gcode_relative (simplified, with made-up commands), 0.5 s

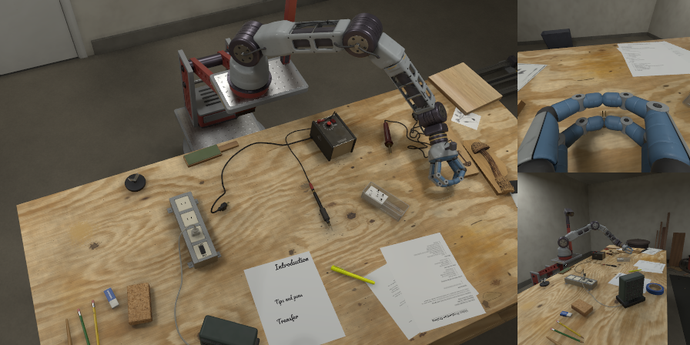R 998 429 51, 88 -15 -44, -17 -99 0, 0, tips 18 -8 130, 18 6 130, -18 8 131, -18 -8 131. Camera 1566 -579 1380, -52 26 -81, 40 92 4

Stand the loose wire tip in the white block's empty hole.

G91 G1 X-6.2 Y-12.5 Z37.1 A-3.5 B2.6 C6.5 S0.0
